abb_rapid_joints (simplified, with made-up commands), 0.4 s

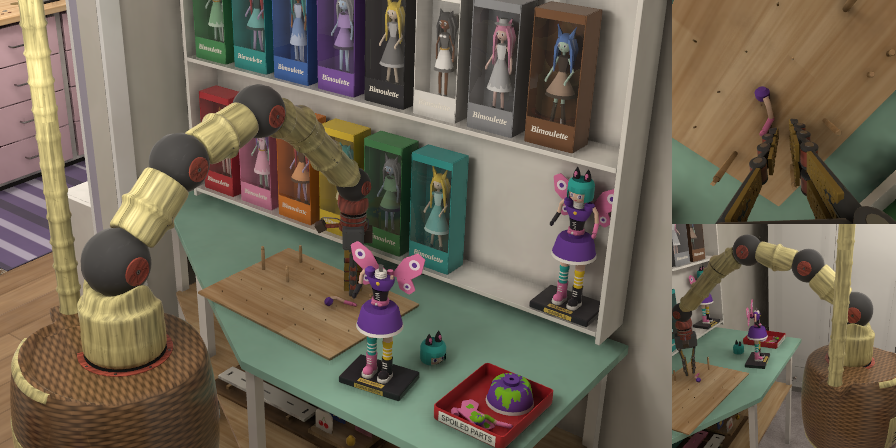R joints -25 50 19 67 0 44 52, 682 299 827, -1 -1 -100, 46 89 -1, 16. Torso joints 254. Base. Camera -323 -1654 2064, 40 81 -44, 90 -44 -1
MoveAbsJ [-24.7,49.9,18.6,67.4,-0.2,44.0,52.3], v10, fine, tool0;
g_MoveTo 16.1;
Set_torso [253.7];
Set_base [0.0,0.0,0.0];

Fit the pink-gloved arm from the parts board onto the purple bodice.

MoveAbsJ [-28.6,46.9,18.1,69.4,-6.1,49.6,58.9], v150, fine, tool0;
g_MoveTo 29.1;
